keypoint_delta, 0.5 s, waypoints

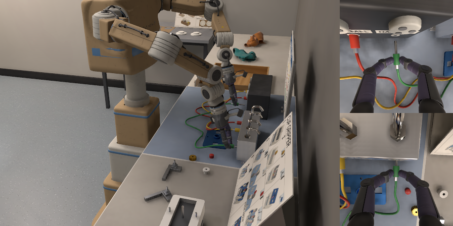R 216 739 1155, 30 95 -8, -29 1 -96, 8, tips 0 -13 145, 0 11 145. L 301 736 1525, 23 93 -29, -29 -22 -93, 9, tips 0 13 146, 0 -12 146. Base. Camera 1647, -1 46 89, 100 2 0

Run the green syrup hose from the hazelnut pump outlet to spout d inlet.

R500501500498499492503499507t500521490i500470483 L515502494505502508500498492t500484493i500524488 B500500500
